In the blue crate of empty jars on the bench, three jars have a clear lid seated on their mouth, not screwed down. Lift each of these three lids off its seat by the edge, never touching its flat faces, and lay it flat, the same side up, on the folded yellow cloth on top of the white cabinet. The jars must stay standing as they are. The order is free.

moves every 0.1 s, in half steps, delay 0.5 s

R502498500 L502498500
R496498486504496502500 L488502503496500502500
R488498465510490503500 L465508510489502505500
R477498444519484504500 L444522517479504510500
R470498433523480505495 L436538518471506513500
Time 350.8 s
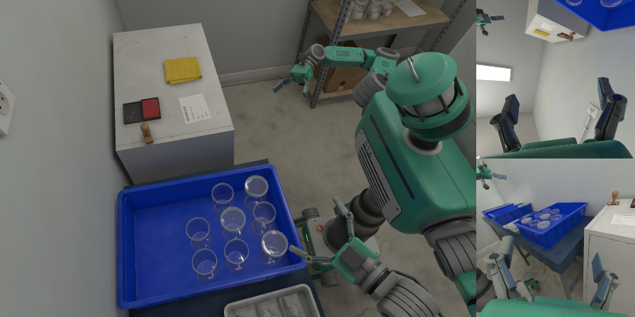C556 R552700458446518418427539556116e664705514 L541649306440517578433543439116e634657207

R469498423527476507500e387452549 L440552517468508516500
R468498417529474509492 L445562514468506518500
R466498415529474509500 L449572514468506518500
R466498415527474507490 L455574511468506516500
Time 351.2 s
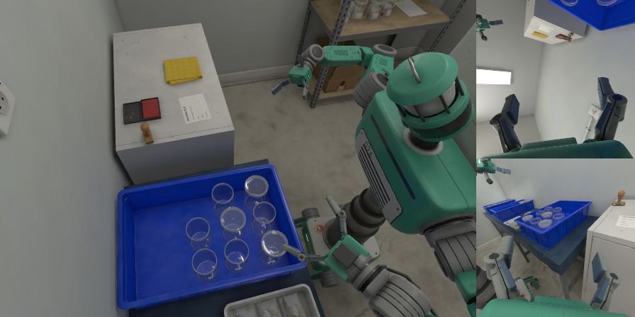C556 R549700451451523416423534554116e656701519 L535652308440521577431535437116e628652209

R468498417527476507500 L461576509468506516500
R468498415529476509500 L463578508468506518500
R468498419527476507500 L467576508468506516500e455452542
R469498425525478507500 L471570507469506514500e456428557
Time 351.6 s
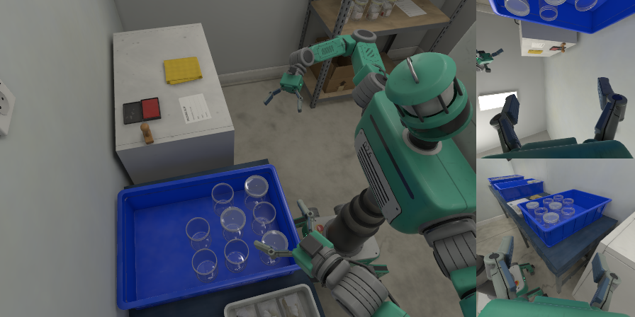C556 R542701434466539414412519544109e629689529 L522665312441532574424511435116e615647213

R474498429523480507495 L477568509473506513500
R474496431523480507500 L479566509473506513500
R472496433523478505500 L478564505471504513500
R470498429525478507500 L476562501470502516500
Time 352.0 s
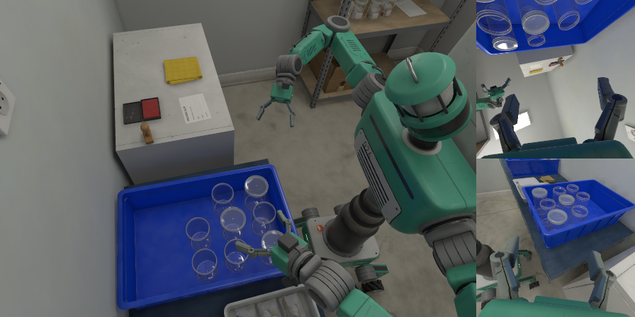C556 R534701417479555419405508529106e598676527 L513683314441542568421486440116e605640220

R469500423527476507495 L478564501468504516500
R468498415529476509500 L482554500470506516500
R466498413527476509500e411456394 L488542501475504513500
R468498413527476509500e418466385 L496524500487502508500
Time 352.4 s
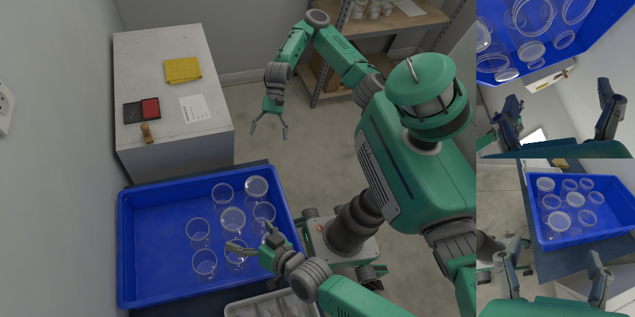C556 R527701402489567427401499514101e573665516 L508697316439550562421467449116e595617244

R468500415527474507495e430468381 L502508500494500503500
R466502415529474507500e439472374
R466504417529476509500e449480371
R466506417527476509500
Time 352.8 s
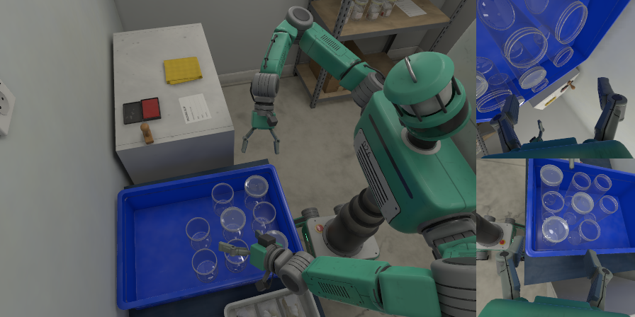C556 R520702385497581441400493495096e553654495 L503709316435555553424449460116e585611268

R464508418527474509500
R465510422527474509500
R467512425527476509497e486506363
R472518433527476509500e495516368
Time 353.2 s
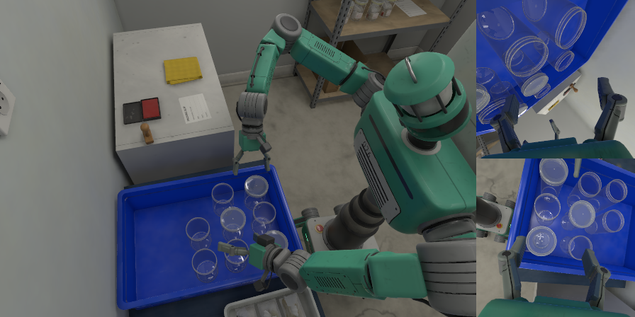C556 R513702369503590457403492477091e542649475 L503711316435556551425447462116e583610271

R475524442527476509500e503520375
R481528460525478509500e506524399
R489528477521478508500
R495520493511452507500
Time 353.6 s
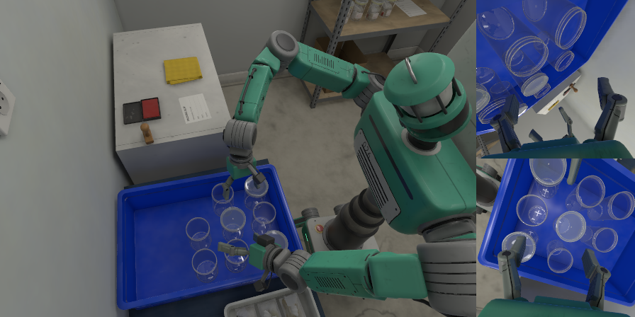C556 R505705352504597477410494457091e535646447 L503711316435556551425447462116e583610271

R498508500504416504500
R500498504500394502500e494520497
R502496504500388500500
R500498504500388500500e494522501
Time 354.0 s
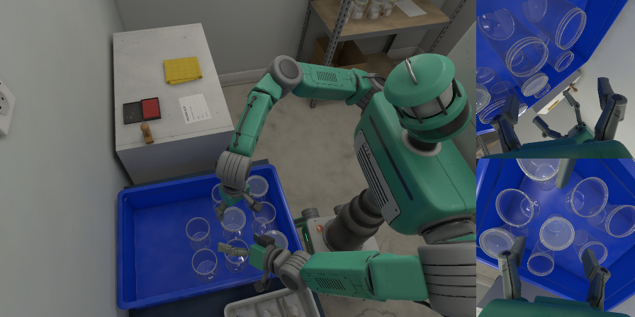C556 R500711340502600497419499442091e535649421 L503711316435555552425447461116e584610271

R502496502500388500500
R502498502500388500500e496520498
R502496502500388500500
R502498504500390500500e496520498
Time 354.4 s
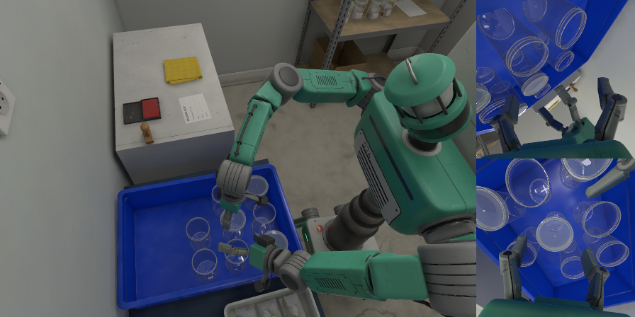C556 R500713340500600500468500405088e536652417 L503711316435555552424447461116e584610271

R502496502500390500500
R502498504500388500500e496518496
R502496502500388500500
R502498502500388500500e497518494
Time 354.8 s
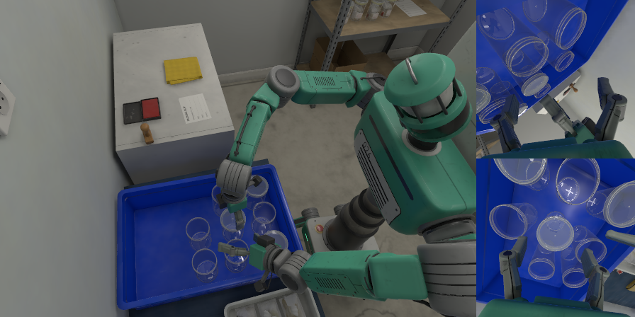C556 R499713340500600500548500412088e534655417 L503711316435555552424447461116e583610271

R502498502500392500500
R502498504500424500500
R500496504500468502500
hold
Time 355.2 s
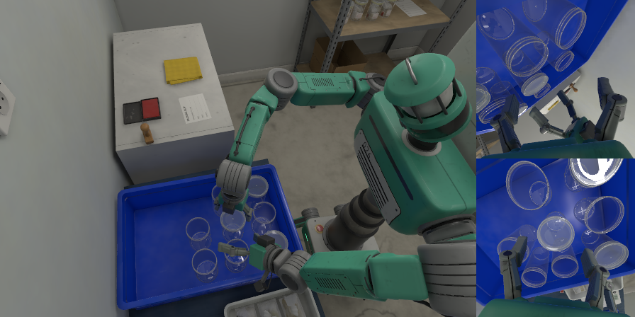C556 R499713340500600500599500485088e534658418 L503711316435555552424447461116e583610271

hold
hold
hold
R502496504
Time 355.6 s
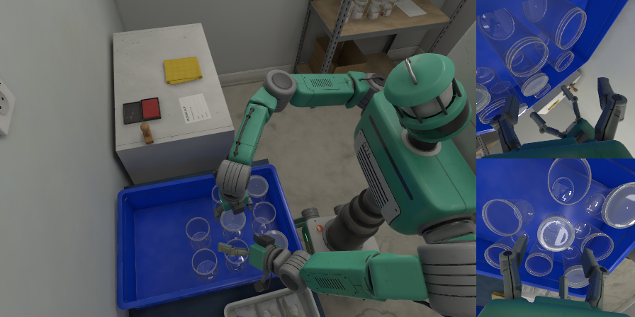C556 R499713340500600500593500538088e533659418 L503711316435555552424447462116e584610271

R505494505 L505496505
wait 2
R502496502
hold
R502502502 L501500506
R502520502 L494516515
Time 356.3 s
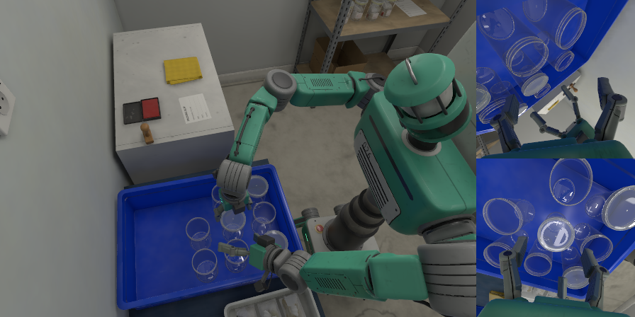C556 R500713340500600501592500538088e533659418 L503711316435555552424447461116e584610271

R502538504e494532499 L487532526
R502550504 L482544536
R502550502 L485548542
R504538502498500500500 L489544540
R504526502 L490538535
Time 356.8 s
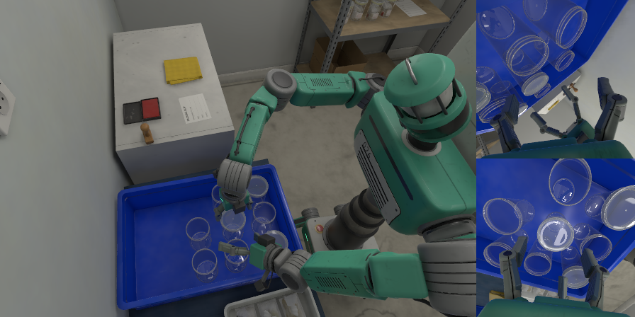C556 R500713340500600500592500538088e533660418 L503711317435555552425447461116e582611273

R502512502 L493530529
R502502502 L496522521
L499508510
hold
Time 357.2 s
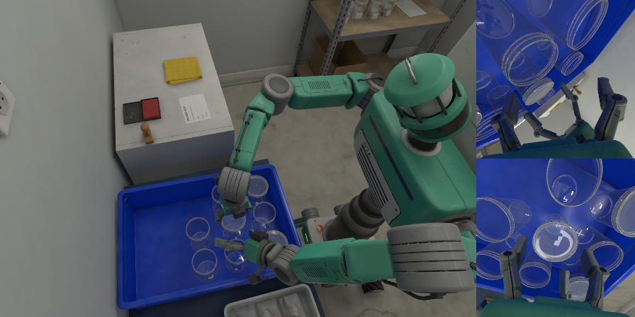C556 R500723340500600501592500538088e532665419 L500720323435556552424447462116e575615280

L502496502
R502496502500500500482
hold
hold
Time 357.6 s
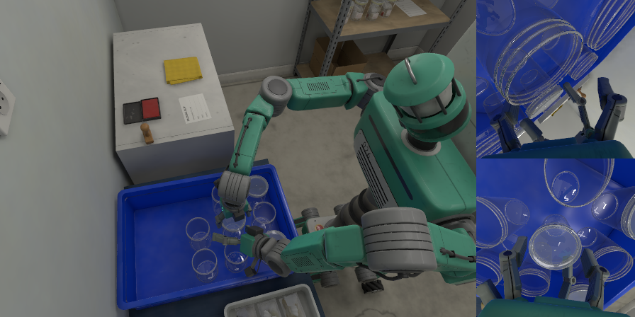C556 R500727340500600500592500538088e532666419 L497727329435556552424447462116e569621288

hold
hold
hold
R502500502 L498498502
R508512499 L487498508
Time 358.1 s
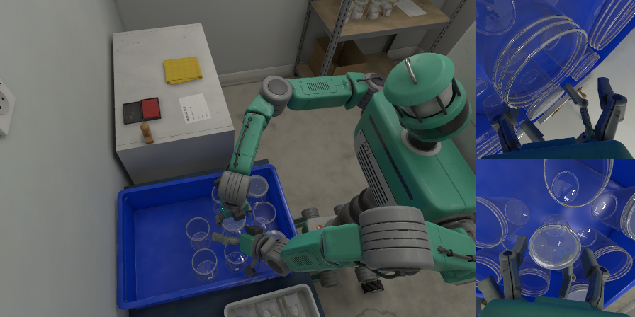C556 R500727340500600500592500538088e532666419 L497728329435555552424447462116e569621288

R512522499 L477498511
R512524497 L477496509
hold
hold
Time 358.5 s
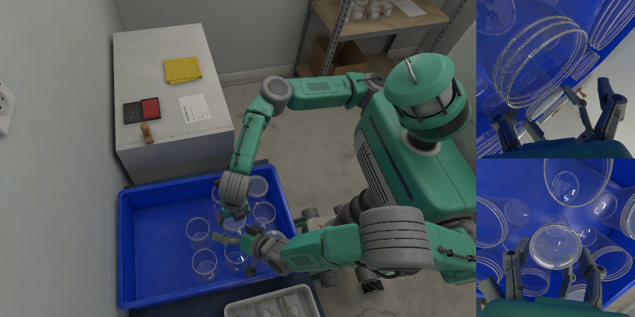C556 R500727340500600500592500538080e532666419 L497728329435555552424447462116e569621288

hold
R516524498500496498500 L474494505503494506500
R520524500500490498500 L468494506
R522524501500478498500e497518506 L468494502
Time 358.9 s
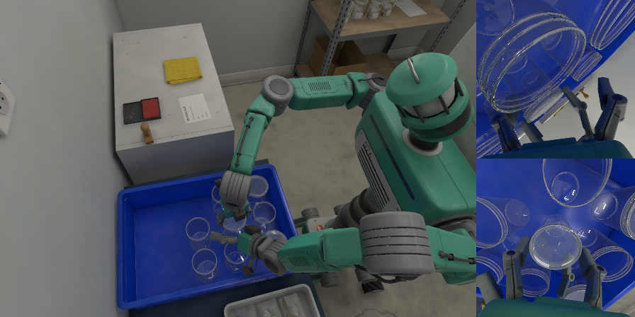C556 R500727340499600500593501538080e532666419 L496728330437557553422448464116e568622286

R523522503500468496500e497518506 L468492498
R523522507501462494500e496518504 L467492494
R525522507503458494500e498516504
R525522503503456494500e498520496
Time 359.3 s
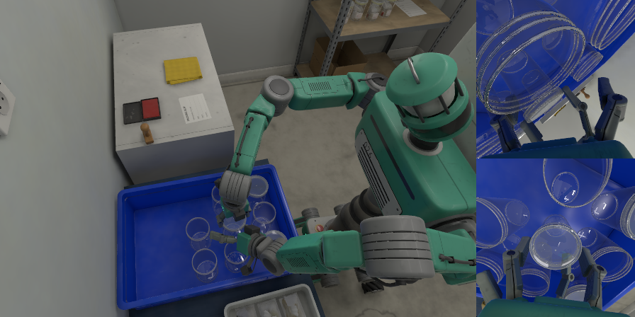C556 R500727340499600500592501538080e532666419 L496728330439558554421449465116e568623285

R526524499503456494500 Le492506515
R524524495503456494500
R523524489501456494500 L476492499
R521524489501458494500 L480492500
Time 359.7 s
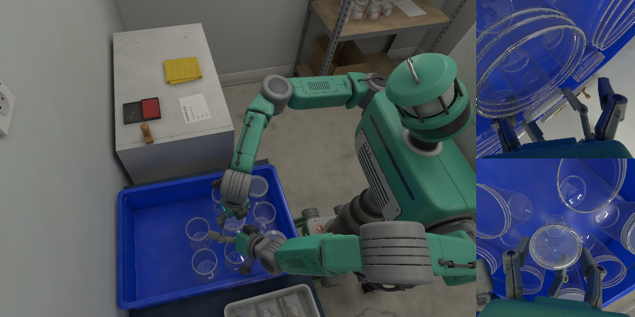C556 R500727341497600499581503558080e531667421 L495728330440558554421451465116e567624283

R519524490501462494500 L480492502
R519524490499474494500
hold
hold
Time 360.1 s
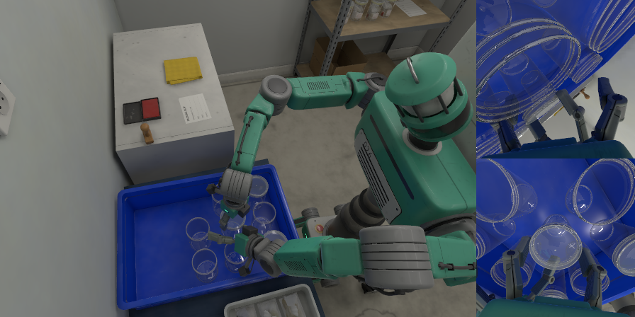C556 R500726341497600500561502579080e531667420 L495728330439558554421450465116e567624281

R513524492 L500492498
R507524495499490494500 L515490490
R504524498502456496500e499528492 L522470481
R504522502502418500500e497526494 L525452469
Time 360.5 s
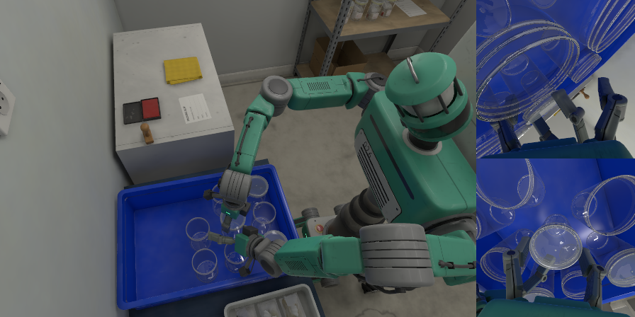C556 R500726341498600500547501588080e532667419 L495728330439558554421449465116e567624282

R504522500502396500500e500520496 L521436457
R504522500502392500500e500518496 L522432451
R506522499502392500500e500516496 L521426455
R506522499502392500500e499518494 L518424466
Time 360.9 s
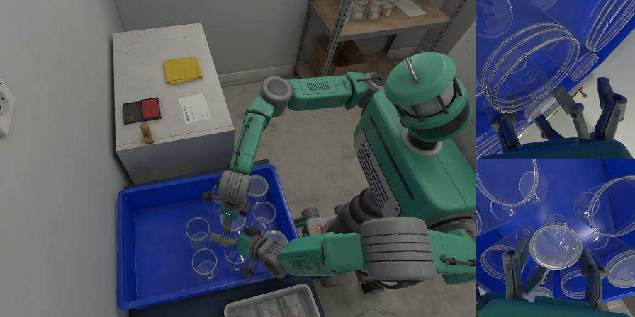C556 R500727340500600499535501594080e532668419 L498726328436556552424447463116e570620283

R504522500502392500500e499522492 L514422478
R504522502502398500500e500520496 L509428487
R504522502502426500500e500518496 L505440491
R504520504502458500500 L501456494e529504456
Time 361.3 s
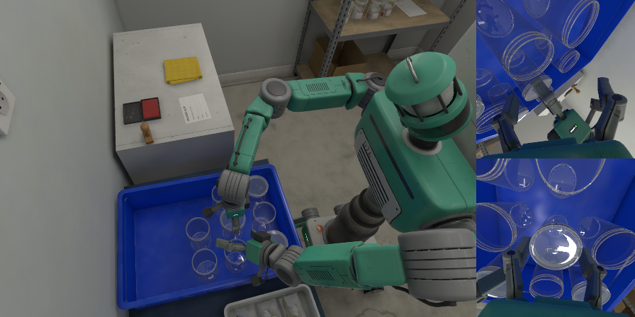C556 R499726340500600499471501596080e531669419 L502713319435555552424447462116e578613276

R504510504502482500500 L500476498e515508470
R504500504 Le504510485
R504498504
R504498504500498500500 L502496504
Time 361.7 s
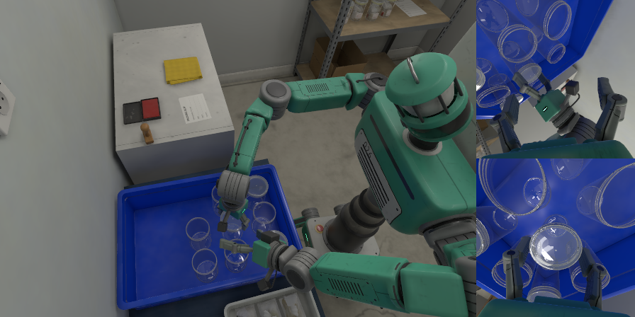C556 R500726340500600499414501552080e531671419 L504698315435555552424447462116e592607264

hold
hold
R502498504500500500510
R502498504500500500508
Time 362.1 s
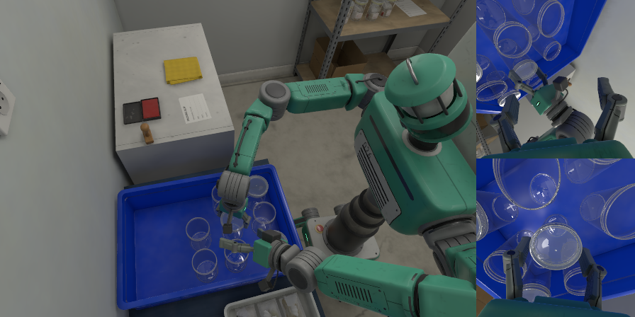C556 R500726340500600500409500541080e531671419 L504694314435556552424447462116e597607258

hold
hold
hold
hold
R500496502500508500500
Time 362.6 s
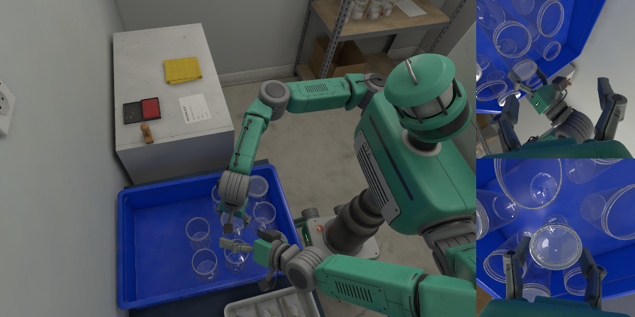C556 R500726340500600500409500540080e531671419 L504694314435555552424447462116e597607258

R500496502500544500500
R502496502500580500500
R502498502500600500500e501496494
R502498502500604500500
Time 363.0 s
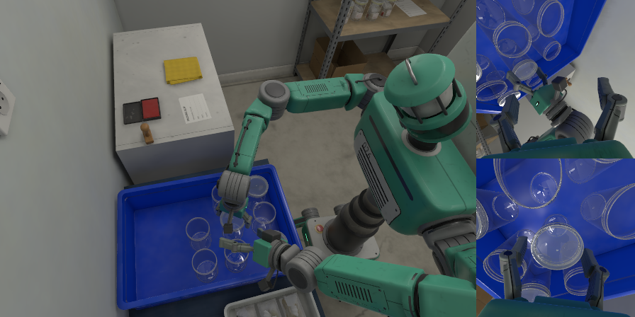C556 R500726340500600500409500540088e531671419 L504694314435555552424447462116e597607258

R502498502500604500500e501502494
R502496502500604500500
R502498502500604500500e501500494
R502496502500604502500
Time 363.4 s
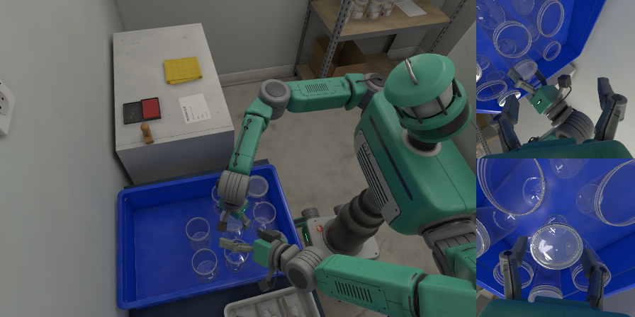C556 R500726340500600500425500566088e531669419 L504694314435555552424447462116e597607258

R502498504500604500500e502498496
R502496504498604500500
R502498504500604500500e502500498
R502496502500606500500
